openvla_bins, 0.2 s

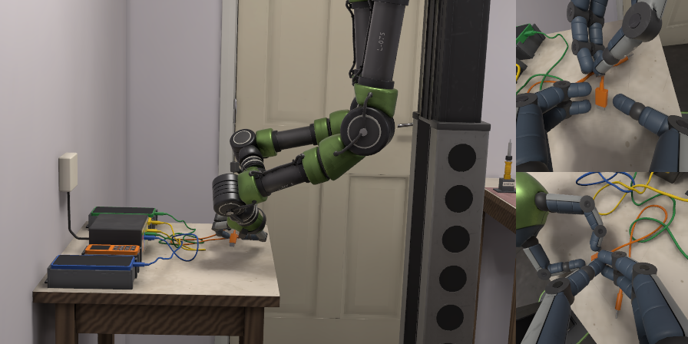R -58 121 2001, -36 83 -42, -78 -3 62, 0, tips 0 -5 146, 12 3 147, -12 5 148. L -58 156 1977, -27 37 89, 94 32 15, 24, tips 0 21 129, 12 -20 131, -12 -20 130. Base. Camera 1347, 3 -98 -17

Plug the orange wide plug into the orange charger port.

128 128 128 128 128 128 0 128 128 128 128 128 128 128 128 128 126 131 134 128 128 127 48 128 128 128 128 128 128 128 128 128 128 128 128
